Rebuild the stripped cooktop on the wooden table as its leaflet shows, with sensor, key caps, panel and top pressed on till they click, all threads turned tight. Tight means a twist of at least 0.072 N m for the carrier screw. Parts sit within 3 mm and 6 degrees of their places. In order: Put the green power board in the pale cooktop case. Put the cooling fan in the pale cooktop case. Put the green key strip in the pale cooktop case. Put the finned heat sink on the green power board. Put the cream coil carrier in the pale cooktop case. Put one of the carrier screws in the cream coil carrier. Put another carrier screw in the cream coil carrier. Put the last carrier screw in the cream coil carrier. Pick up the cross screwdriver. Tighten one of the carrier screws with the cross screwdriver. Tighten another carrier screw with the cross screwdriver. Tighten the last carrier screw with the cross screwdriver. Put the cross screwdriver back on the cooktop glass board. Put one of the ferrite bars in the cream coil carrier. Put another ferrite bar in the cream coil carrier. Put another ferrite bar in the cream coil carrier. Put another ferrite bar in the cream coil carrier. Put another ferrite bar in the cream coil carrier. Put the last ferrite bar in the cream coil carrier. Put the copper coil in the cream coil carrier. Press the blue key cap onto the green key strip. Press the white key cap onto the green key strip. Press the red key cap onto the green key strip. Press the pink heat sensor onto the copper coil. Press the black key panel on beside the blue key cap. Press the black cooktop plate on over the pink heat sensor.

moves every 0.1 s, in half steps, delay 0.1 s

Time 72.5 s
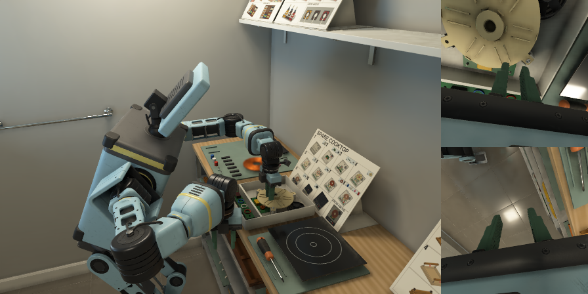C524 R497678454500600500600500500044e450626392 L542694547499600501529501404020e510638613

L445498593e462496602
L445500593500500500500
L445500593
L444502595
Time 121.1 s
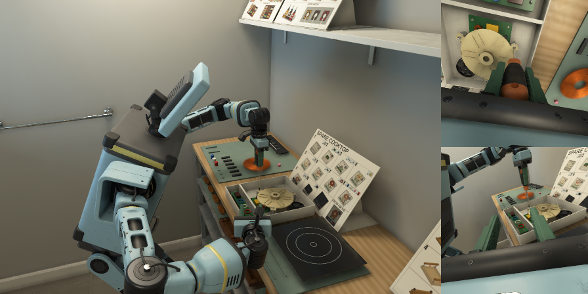C524 R520661484503501600600499497050e451649391 L535670575500600500486500599033e497628641

L502486502500490500500
L500486500500438500500
L498494496500404500500e498486500
L500500496500390500500
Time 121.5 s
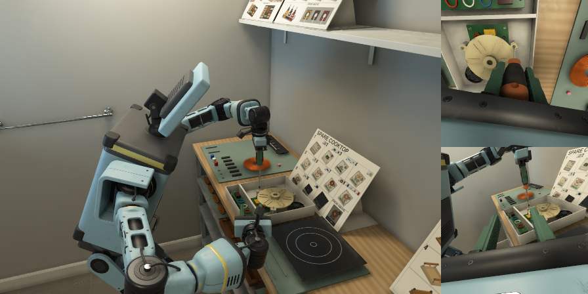C524 R520662484503501600600499497050e451649391 L535668575500600500487500599033e497627641

L502500498500388500500e500488498
L504498498500386500500
L502498498500386500500e498486496
L502500498500386500500
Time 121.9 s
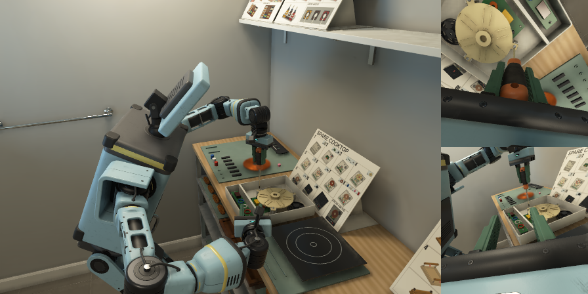C524 R520661484503501600600499497050e451649391 L536668575500600500417500556033e497625640

L502500500500386500500e496486500
L502500500500386500500
L502498500498388500500
L504498502498388500500e496488502
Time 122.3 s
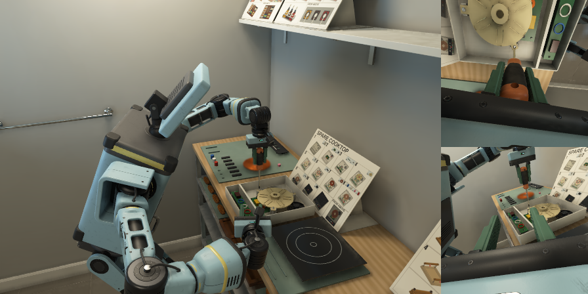C524 R520662484503501600600499497050e451650391 L536669575500600501404500472033e496622640

L502500504500386502500
L502500502500388500500e494484502
L500502502500386500500
L500498502500386500500e494482500
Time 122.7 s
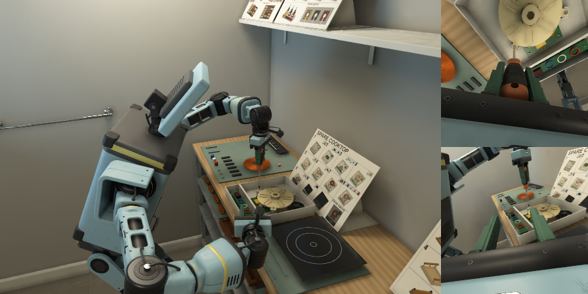C524 R520662484503501600600499497050e451649392 L537669575500600500459500409033e496619640

L500498502500386500500
L500498502498388500500
L498500502498388500500e494486502
L498500502500386500500
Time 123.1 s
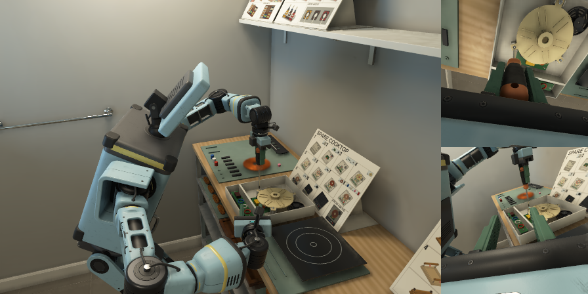C524 R520662484503501600600499497050e451649391 L537668575500600500543500410033e495616640

L498500502500386500500
L498500502500388500500e494480496
L498498502500392500500
L498498500500430500500
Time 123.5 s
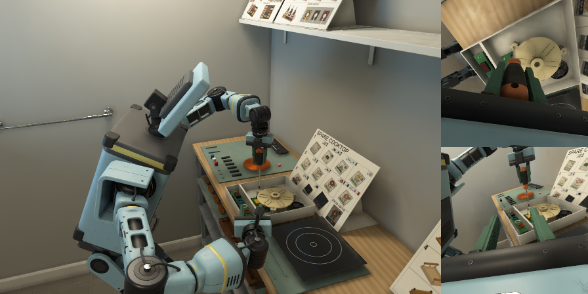C524 R520662484503501600600499497050e451649392 L536668576500600500597500474033e493612640

L498500500500474500500
hold
hold
L500510498
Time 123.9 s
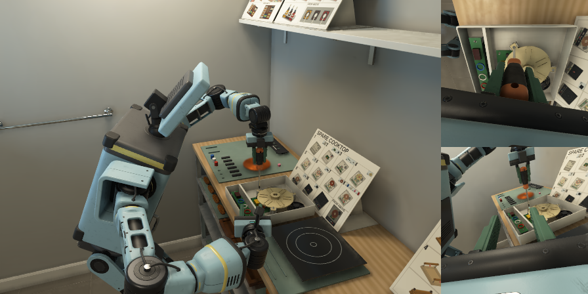C524 R520662484503501600600499497050e451649391 L536668576500600501600500506033e493611640

L500518498500508500500
L500514500500548500500
L502506500498590500500e504516504
L502506500500608500500
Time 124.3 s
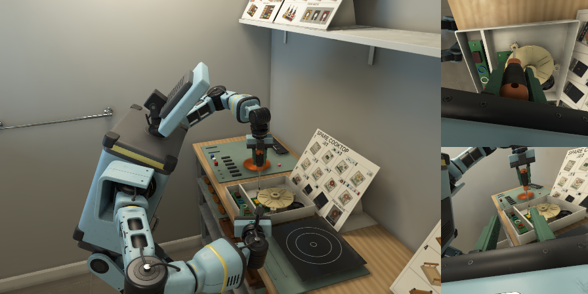C524 R520662484503501600600499497050e451649391 L536670576500600501600500491033e493613640

L502506498500612500500e506516500
L502506498500612500500
L502506498500612502500
L502506498500614502500e506514498
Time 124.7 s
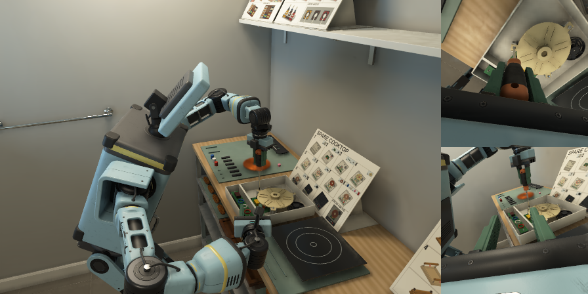C524 R520662484503501600600499497050e451649391 L536670575500600501560500420033e494616640

L500506498500614500500
L500504498500612500500
L500504498500612500500e504516502
L500504498500612500500
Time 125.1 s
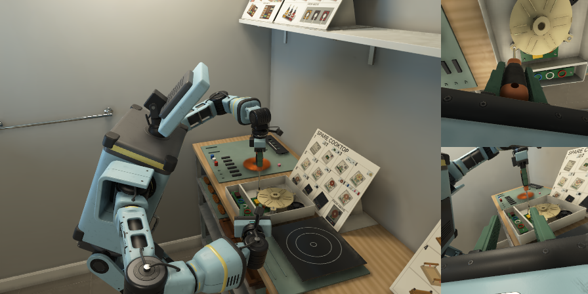C524 R520662484503501600600499497050e451649391 L537670575500600500479501402033e496619640

L498504498500610500500e502508500
L498504500500612500500
L498504500500612500500
L498504500500612500500e502512502
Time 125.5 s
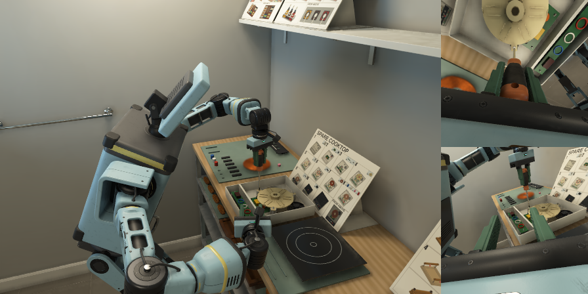C524 R520662484503501600600499497050e451649391 L536670574500600500413500451033e496622640

L498504500500612500500
L498504502500612500500
L498504502500606500500e502510502
L498504502500566500500
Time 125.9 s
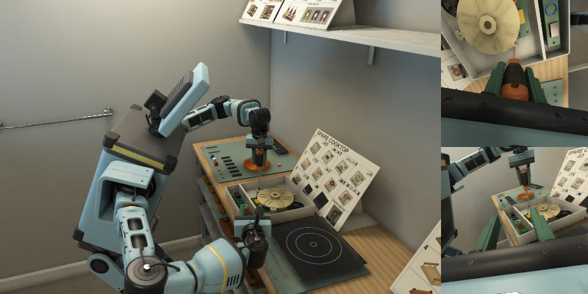C524 R520662484503501600600499497050e451649391 L536670574500600500406500534033e497625640

hold
hold
hold
L500504502500550500500
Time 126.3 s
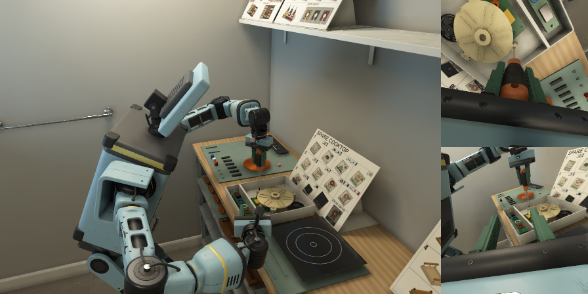C524 R520662484503501600600499497050e451649391 L535670575500600500419500559033e497625641

L500504502500590500500
L500504502500566500500e500504502
hold
hold
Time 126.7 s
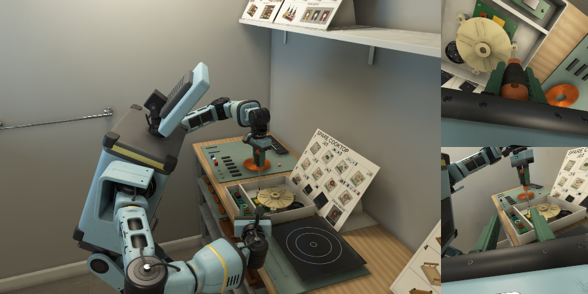C524 R520662484503501600600499497050e451649391 L535670575500600500450500587033e497626641

hold
L500504500500484500500
L500502500500468500500
L502492500500474500500
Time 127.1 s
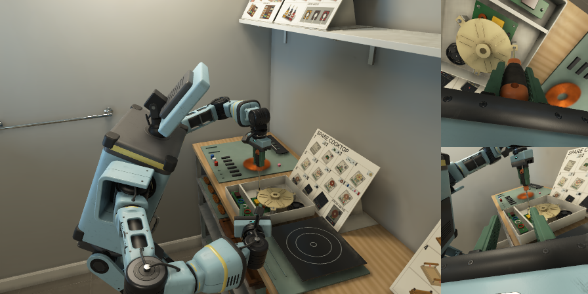C524 R520662484503501600600499497050e451649391 L535670575500600500447500585033e497626641

L504480500500482500500
L512476497500454500500
L524484493500416500500e505478482
L537490490500398500500
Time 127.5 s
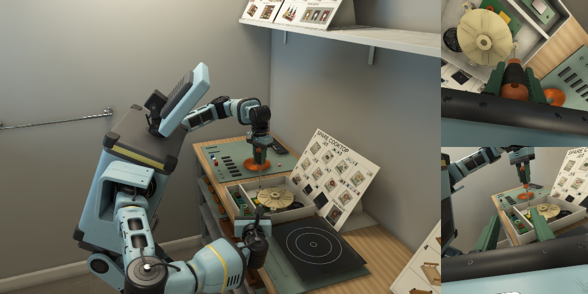C524 R520662484503501600600499497050e451649391 L537667574500600500427500569033e497624640

L547492487500396500500
L555496487500396500500
L559498487500394500500e516486459
L561500487500396500500
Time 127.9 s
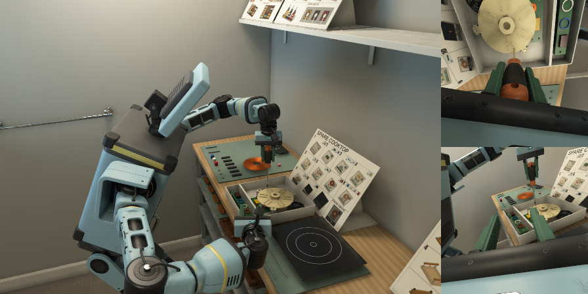C524 R520662484503501600600499497050e451649391 L547666572500600500400500496033e500621633

L563498488500396498500
L561500487500398500500
L559498487500398500500e515494445
L555498489500394498500e515490443
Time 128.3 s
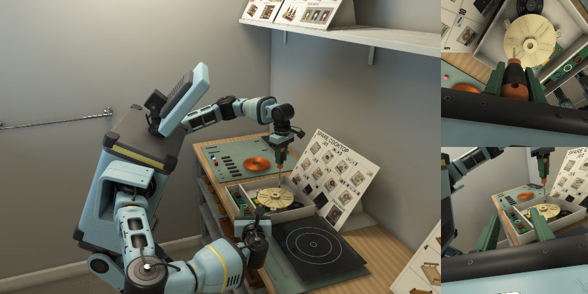C524 R520662484503501600600499497050e451649392 L560665569499600500433500426033e505620621

L551496489500394498500e511498447
L543498492500396498500e511502451
L534500494500404500500e507498454
L518500497500440500500e503500474
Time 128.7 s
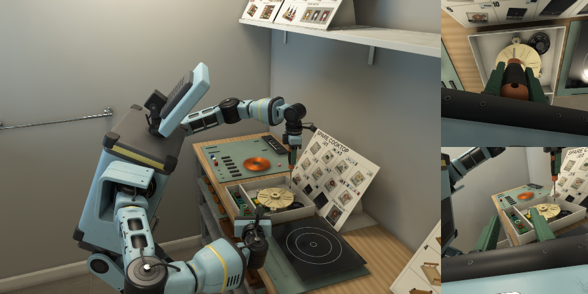C524 R520662484503501600600499497050e451649391 L571665567500600500507500400033e508619609

L506498498
L500500500500498500500
L500498500
L500502500
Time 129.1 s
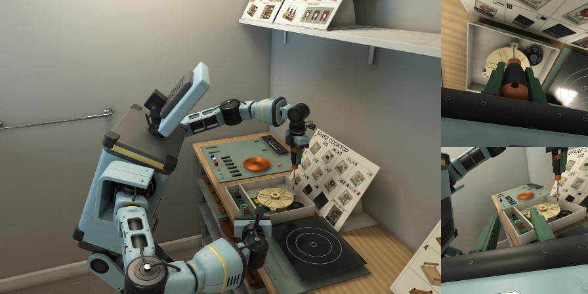C524 R520662484503501600600499497050e451649391 L574665567500600500534500406033e508619605

L500512500500502500500
L500522500500504500500
L500524500500506500500
L500518500500514500500
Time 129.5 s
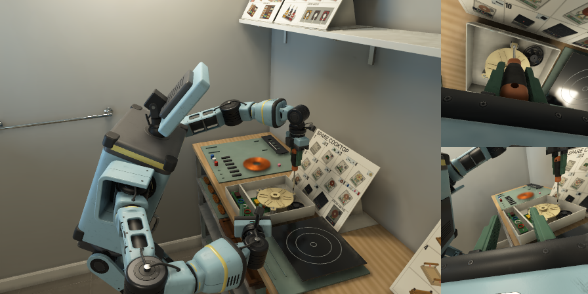C524 R520662484503501600600499497050e451649391 L574667566500600500532500405033e508621606

L500508498500552500500
L500504498500590500500
L500504498500610500500e500500500
L500504498500614500500
